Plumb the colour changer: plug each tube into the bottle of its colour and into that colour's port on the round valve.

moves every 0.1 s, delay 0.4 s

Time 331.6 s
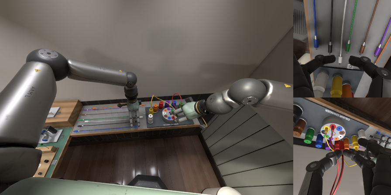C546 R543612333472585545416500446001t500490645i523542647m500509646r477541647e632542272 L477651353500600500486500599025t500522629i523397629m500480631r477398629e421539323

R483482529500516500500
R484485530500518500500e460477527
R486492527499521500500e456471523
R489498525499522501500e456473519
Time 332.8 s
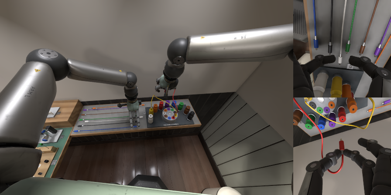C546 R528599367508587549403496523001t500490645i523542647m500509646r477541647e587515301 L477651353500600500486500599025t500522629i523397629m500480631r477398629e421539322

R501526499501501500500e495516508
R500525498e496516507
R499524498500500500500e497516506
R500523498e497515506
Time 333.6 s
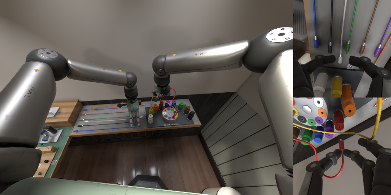C546 R526618373517588545410495544001t500490645i523542647m500509646r477541647e572523309 L477651353500600500486500599025t500522629i523397629m500480631r477398629e421539322

R500499499
hold
R500500498501500500500
R500504497504500498500
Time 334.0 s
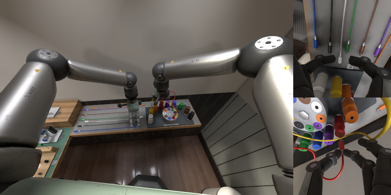C546 R526625373517588545410495544001t500490645i523542647m500509646r477541647e572528311 L477652353500600500486500599025t500522629i523397629m500480631r477398629e421539322

R500509497507500497500
R500510497505500497500
R501509498
R501506499
R501504499
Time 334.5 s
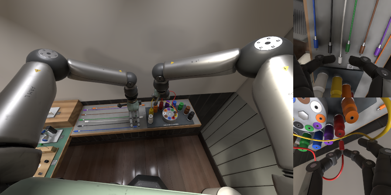C546 R526626373518586547410495544001t500490645i523542647m500509646r477541647e571528311 L477652353500600500486500599025t500522629i523397629m500480631r477398629e421539322

R500503499
R500502498
R500503498
R500504499t500500501m500494498
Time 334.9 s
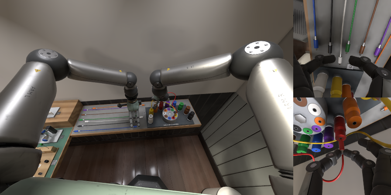C546 R526630372521584551410496543001t500490645i523542647m500509646r477541647e569531312 L477652353500600500486500599025t500522629i523397629m500480631r477398629e421539322

Rm500491497
Rt500500502m500490497
R501503498m500490496
Rt500504500m500489495
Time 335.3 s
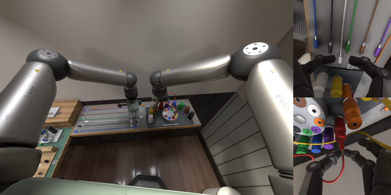C546 R526631372520584551410496543001t500490644i523542647m500510646r477541647e569532313 L477652353500600500486500599025t500522629i523397629m500480631r477398629e421539322

Rt500506498m500488495
hold
hold
R499504499
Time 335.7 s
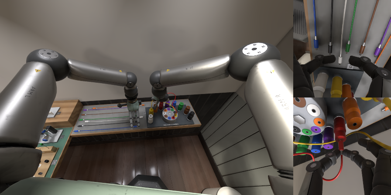C546 R526631373521584551410496543002t500488646i523542647m500508646r477541647e569532313 L477652353500600500486500599025t500522629i523397629m500480631r477398629e421539323

R500505499t500504497m500497498
R500506498t500506496m500496498
R500507498t500508495m500495497
Rt500509495m500492496
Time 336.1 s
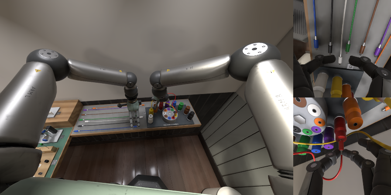C546 R526631373521584551410496544002t500488646i523542647m500508646r477541647e569532313 L477652353500600500486500599025t500522629i523397629m500480631r477398629e421539323

Rm500490496
Rt500508498m500491497
hold
hold
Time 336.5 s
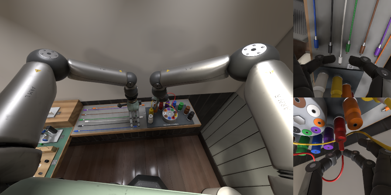C546 R526631373521583551410496544002t500490644i523542647m500510646r477541647e569532313 L477652353500600500486500599025t500522629i523397629m500480631r477398629e421539323

R502507498
R503509499
R503512498
R503514498
